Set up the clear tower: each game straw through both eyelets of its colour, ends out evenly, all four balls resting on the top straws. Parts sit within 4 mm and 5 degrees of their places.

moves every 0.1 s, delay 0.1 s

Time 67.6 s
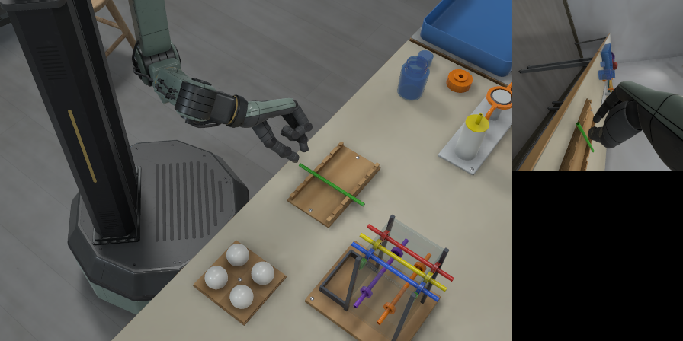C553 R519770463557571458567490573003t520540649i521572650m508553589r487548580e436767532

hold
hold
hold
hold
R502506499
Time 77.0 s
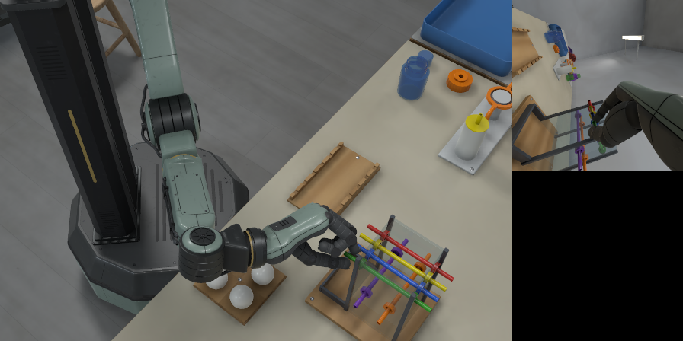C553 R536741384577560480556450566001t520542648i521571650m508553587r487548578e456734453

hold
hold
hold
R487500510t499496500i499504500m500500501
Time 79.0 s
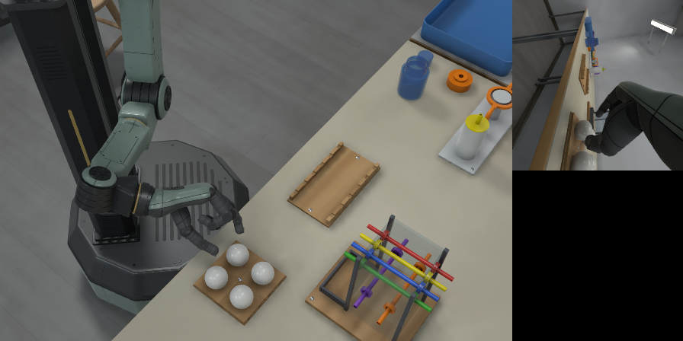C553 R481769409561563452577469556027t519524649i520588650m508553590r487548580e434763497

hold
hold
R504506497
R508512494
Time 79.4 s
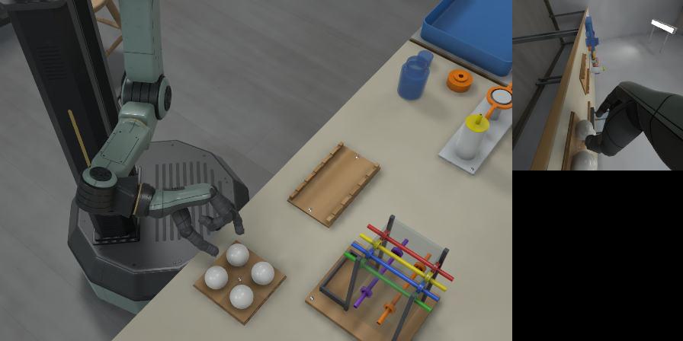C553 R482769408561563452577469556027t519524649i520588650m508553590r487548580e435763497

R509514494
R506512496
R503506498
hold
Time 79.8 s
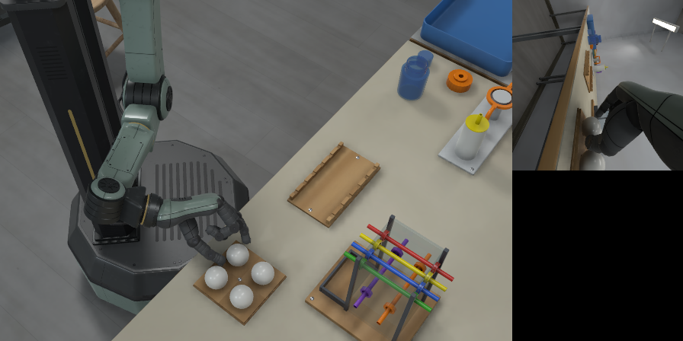C553 R485775406561563452577469556027t519524649i520588650m508553590r487548580e435763497

R500500500
hold
Rt500503500i500498500
Rt500506500i500494500
hold
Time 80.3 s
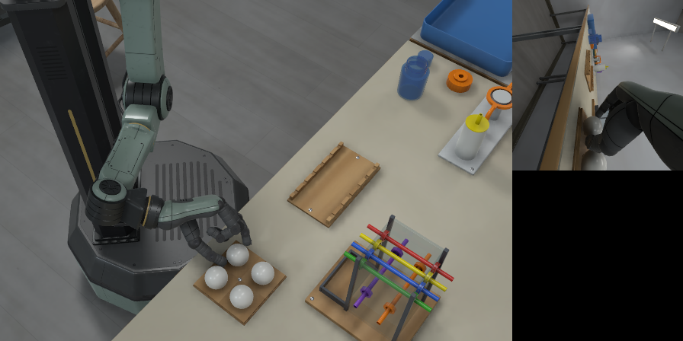C553 R485775406561563452577469556024t520527649i520586650m508553590r487548580e435763497

Rt500501500i500498500
Rt500503499i500496499m500500499r500500499
Rt501505499i501494499m500499496r500500496
Rt501506499i501494499
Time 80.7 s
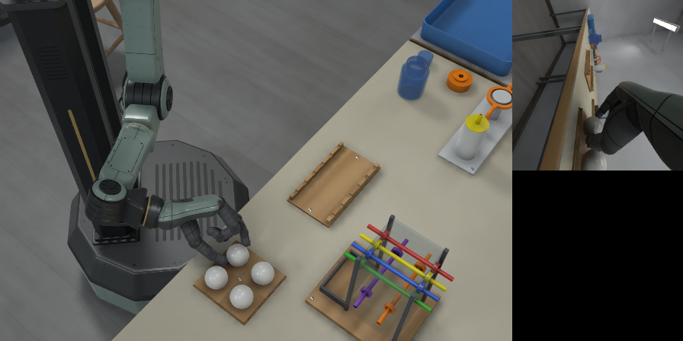C553 R485775406561563452577469556022t520527649i520584650m508552588r487548578e435763497

Rt500506499m500500496r500500496
Rm500500496r500500497
Rm500500496r500501497
R500498500
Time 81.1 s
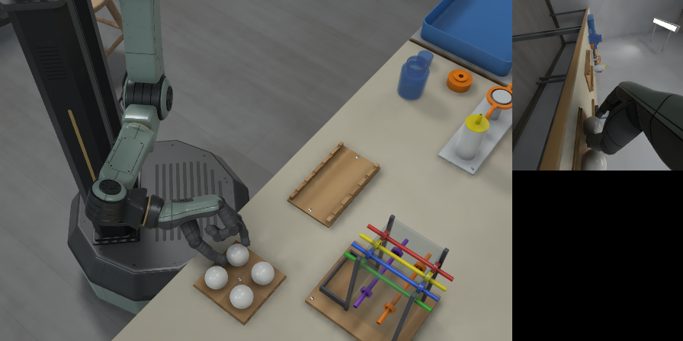C553 R485775406561563452577469556021t519528648i520584650m508552583r487549573e435763497

R501485500m500501497r500501498
R502471500501500500500
R508463500503500501500
R516460500505500501500
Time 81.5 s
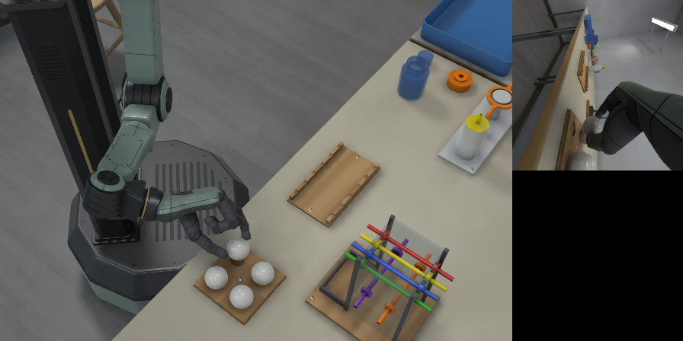C553 R487764406560565453577468555022t519528649i520584650m508553580r487550572e436762494

R526460500507501500500
R534463500510502500500
R538465499511502501500
R538465498511501500500
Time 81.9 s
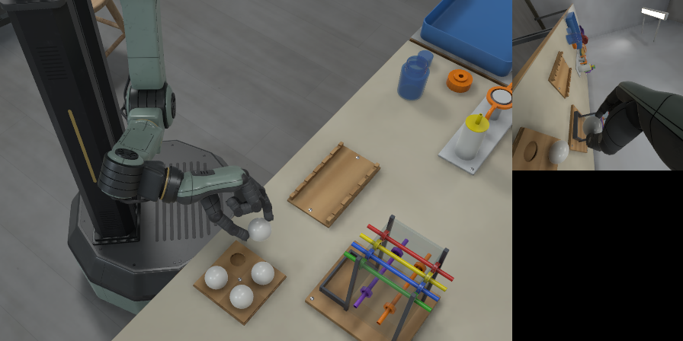C553 R500748406558572461579463548022t519528648i520584650m508553580r487550572e440758484

R538466497512502500500
R539467495512502501500
R540468492513502501500
R540469488514503501500
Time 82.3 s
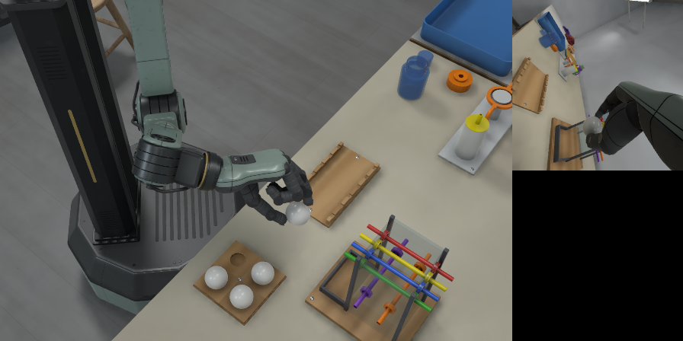C553 R516735405555579472581457539022t519528648i520584650m508553580r487550572e446753474

R539472483514503501500
R538474479515503501500
R537478473516504501500
R536482469515505502500
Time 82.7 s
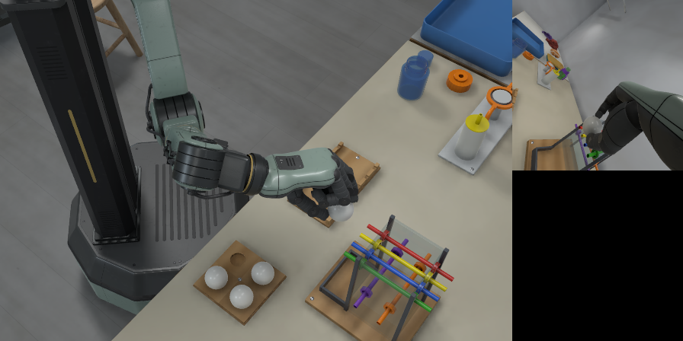C553 R533723398552585490584451525022t519528648i520584650m508553580r487550572e457740460

R536488469513504501500
R537494472510503501500
R538500476506503501500
R538503480503502500500
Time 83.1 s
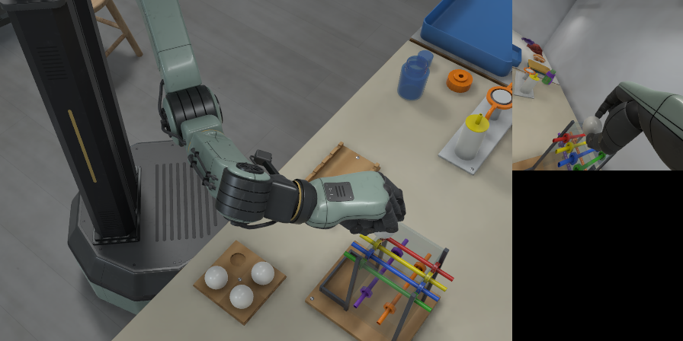C553 R552719385549587505586450510022t519528648i520584650m508553580r487550572e470720446

R533505485
R526506489
R514505493
R504502497
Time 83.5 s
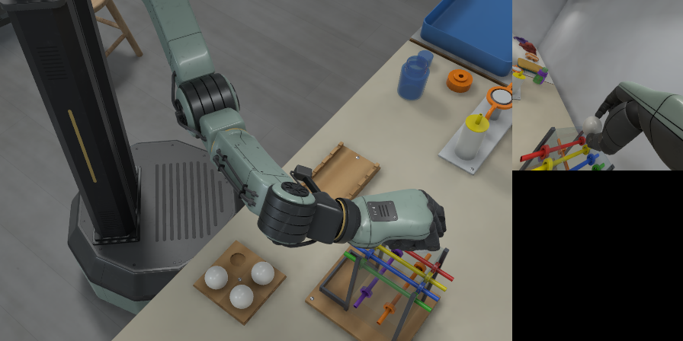C553 R564720380550587506586450509022t519528648i520584650m508553580r487550572e476711443

Rt501505499
hold
hold
hold
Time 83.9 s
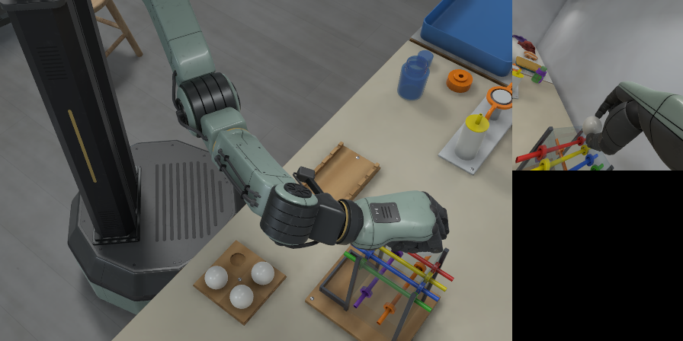C553 R564721380550587505586450509022t520528648i520584650m508553580r487550572e476712444

R499510500
R499520499
R500521499
R501517500
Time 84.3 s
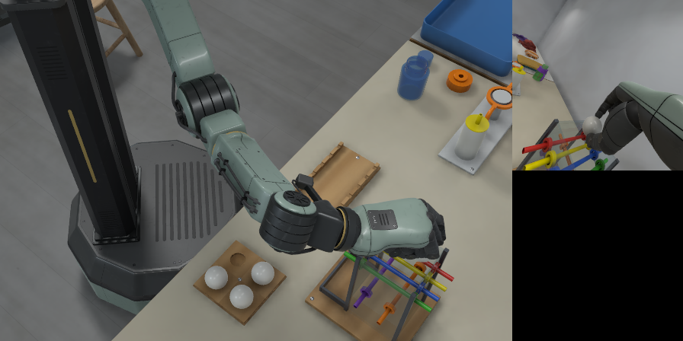C553 R564727379550587505586450509022t520528648i520584650m508553580r487550572e475714445

R500514501
R499511500
R500506500
R500502500
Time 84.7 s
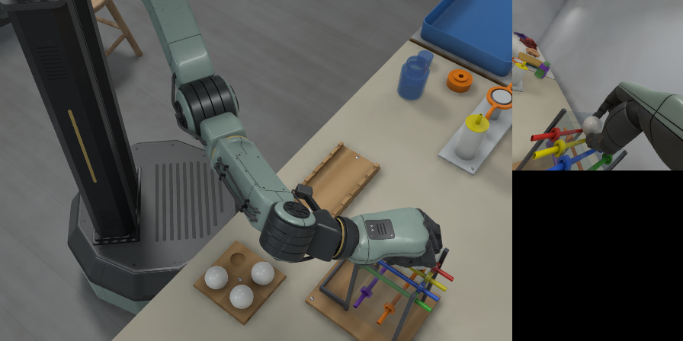C553 R564732379550587505586450509022t520528648i520584650m508553580r487550572e475715445

hold
hold
Rt500503500i500497500
Rt500501500i500499500
Rt500499500i500501500
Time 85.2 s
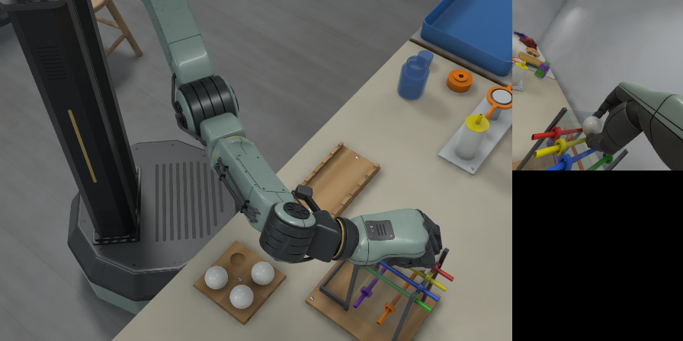C553 R564732379550587505586450509023t520527649i520585650m508553580r487550572e475715445

hold
Rt500499500i500501500
Rt500499500i500501500
Ri500502500m500499504r500499503
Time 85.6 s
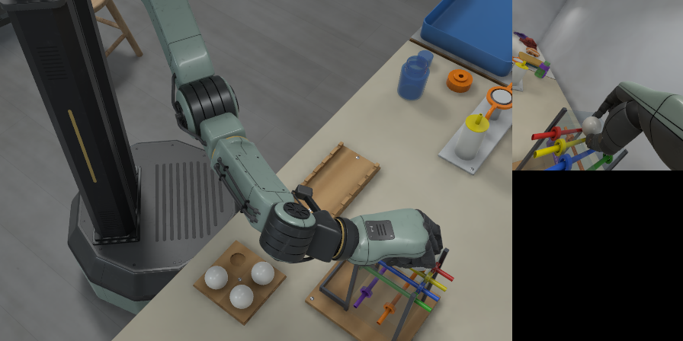C553 R564732379550587505586450509024t520526649i520586650m508553580r487550572e475715445

Rm500499506r500499506
Rt500499500m499500507r500499506
Rm499500505r500500504
Rr500500502
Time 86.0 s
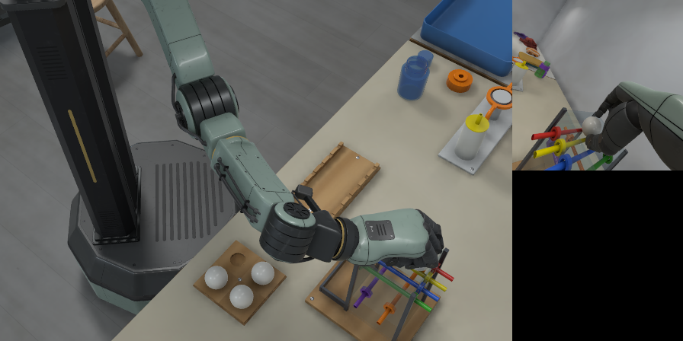C553 R564732379550587505586450509026t519525649i520588650m508552587r487549578e475715445

Rm500500502r500500502
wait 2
R498485501t500499500i500500499
R495473502500501500500
R487478504498504501500
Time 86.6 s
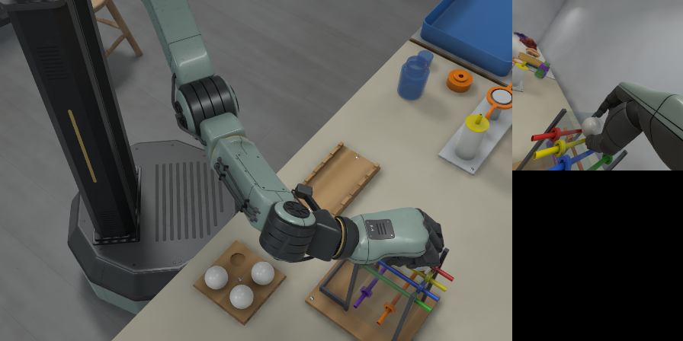C553 R563730379550587505586450509026t519525649i520588650m508552589r487548580e475715445

R478491507496506502500
R475496508495507502500
R473499509494507502500
R469504510493508502500
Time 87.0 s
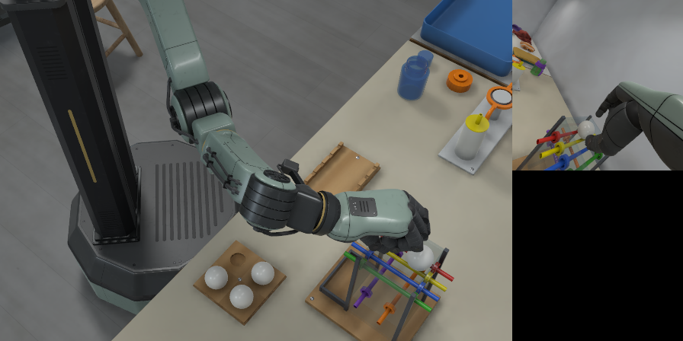C553 R553723382548588494588453504027t519524649i520588649m508552589r487549580e469727451

R465507510493510502500
R461509511493511503500
R457511513492511503500
R456514514491512503500
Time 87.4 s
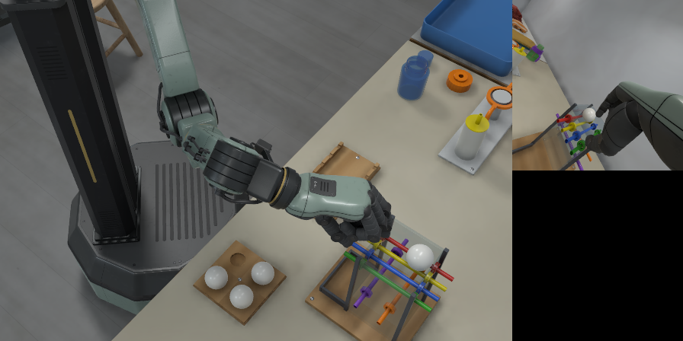C553 R537726386542587476589456495027t519524649i520588649m508552589r487549580e460742463

R455516513491512504500
R455518513491512504500
R455520513491512504500
R456523512491512504500
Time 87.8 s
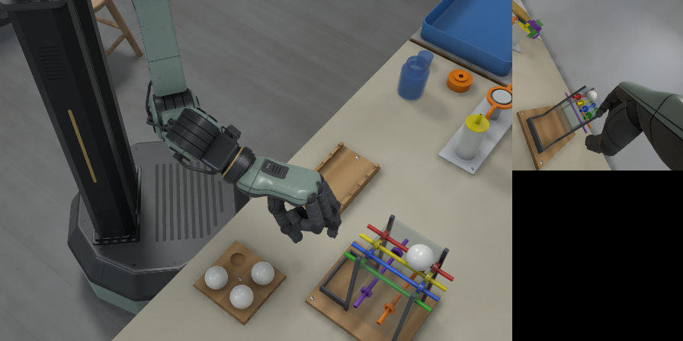C553 R519732390533585459589458485027t519524649i520588649m508552589r487549580e453752475

R457525512491512504500
R459527512492512504500
R460529511492512503500
R460530511491512503500
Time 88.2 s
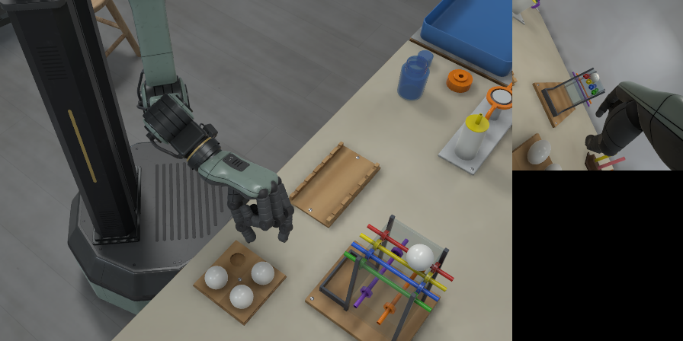C553 R497744395518579441587459473027t519524649i520588649m508552589r487549580e443764502

R460530511491512504500
R466533508493510504500
R474537504495507503500
R485537499497505502500
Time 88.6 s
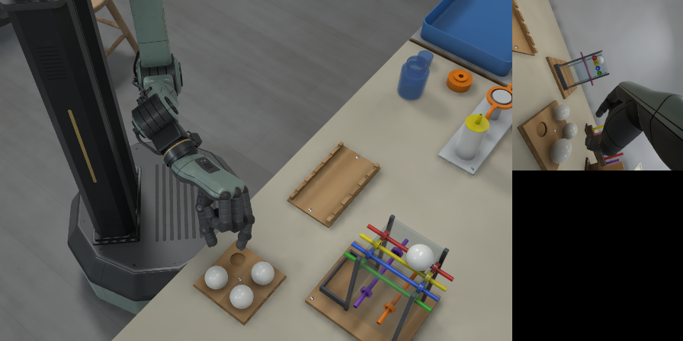C553 R481755399506572431584459465027t519524649i520588649m508552589r487549580e439767519

R495531497
R499519497
R500508499500500500500
hold
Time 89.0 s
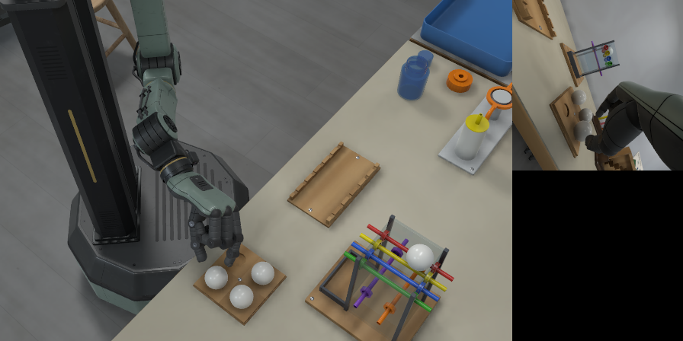C553 R477769398502570429583460462027t519524649i520588649m508552589r487549580e438767527

hold
R500506497
R500513493
R500514493
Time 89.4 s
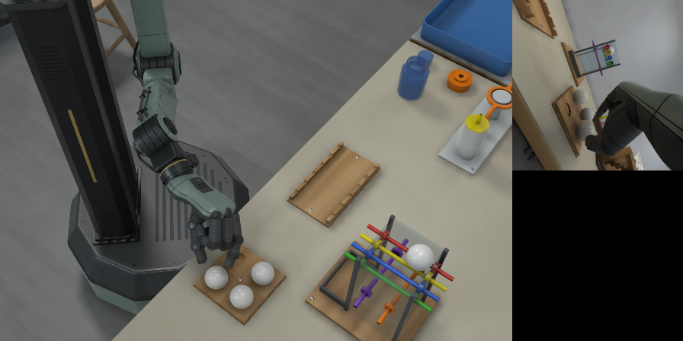C553 R477771397502570429583460463027t519524649i520588649m508552589r487549580e438767527

R500512494
R500507497
hold
hold
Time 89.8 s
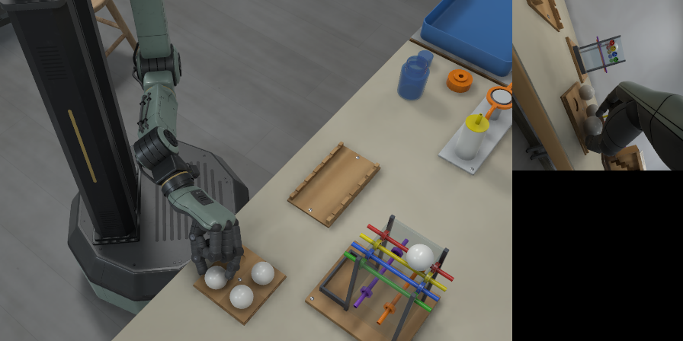C553 R477775395502570429583459462027t519524649i520588649m508552589r487549580e438767526

Rt500504500i499498500
Rt500505500i500497500
Rt500505500
Rt500504500i500497500
Rt500501500i499500500
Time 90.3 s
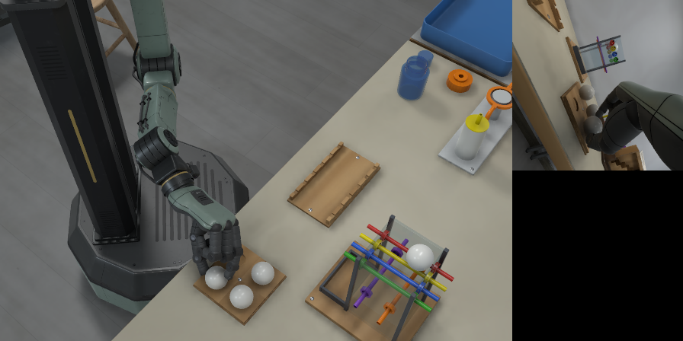C553 R477775395502570429583459462022t519528649i520586650m508552589r487549580e438767526

Rt500504499i500496499m500500498r500500498
Rt500503499m500500496r500500496
Rt500504499i501495499
Rm500500496r500500496
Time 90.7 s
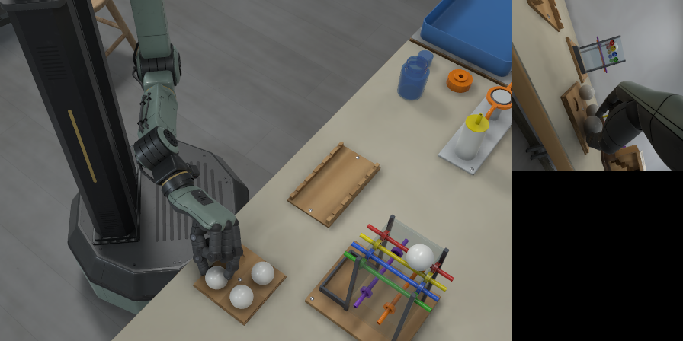C553 R477775395502570429583459462021t519529648i520586649m508552587r487549578e438767526

Ri500496500m500500496r500500497
R501491500r500500497
R501476499m500501497r500501497
R505464498501501499500
